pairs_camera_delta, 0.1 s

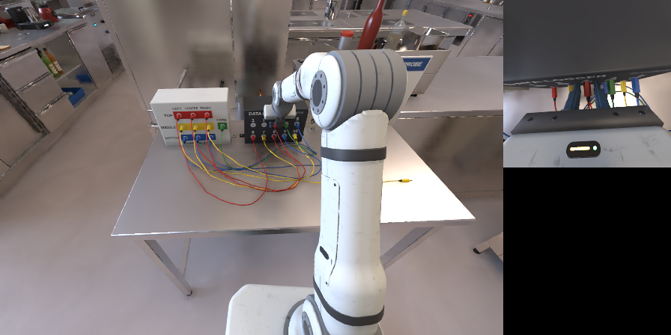R 99 -176 844, -2 23 97, 100 -3 3, 24. Base. Head 3 46. Camera 591, 0 -70 -72

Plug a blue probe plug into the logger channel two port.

position x=+2 y=+2 z=-12 rotation rx=-0.1 ry=+0.0 rz=+0.1 | base forward=+0 left=+0 turn_left=+0.0
